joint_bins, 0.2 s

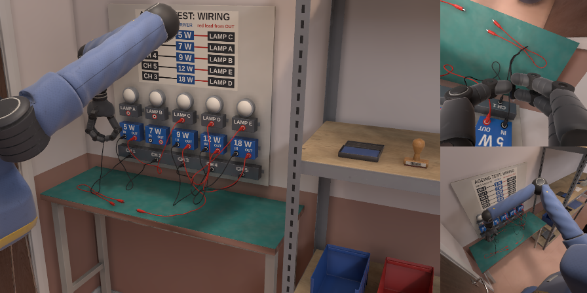R joints 116 15 -114 103 -66 16 73, 743 50 229, 8 3 -100, -26 97 1, 0, tips 0 -14 158, 15 5 160, -15 12 161. Torso joints 687. Base. Camera -707 -1166 817, 86 41 -32, 43 -90 0

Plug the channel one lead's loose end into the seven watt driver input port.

137 142 131 134 118 136 148 0 128 128 128 128 128 128 128 128 128 129 128 128 128
